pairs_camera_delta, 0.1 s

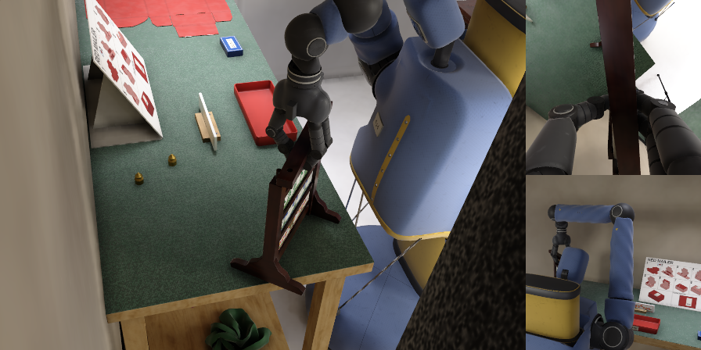R 67 -38 1140, -3 73 68, 87 36 -35, 2, tips 0 -12 174, 15 11 177, -15 14 176. Base. Camera 1010, 6 -74 -67

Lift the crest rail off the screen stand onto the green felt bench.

position x=+0 y=+3 z=+3 rotation rx=+1.4 ry=+0.3 rz=-0.2 grip=-2 thumb thumb_x=+0 thumb_y=+21 thumb_z=-11 index index_x=+0 index_y=-19 index_z=-9 middle middle_x=+0 middle_y=-12 middle_z=-4 | base forward=+0 left=+0 turn_left=+0.0
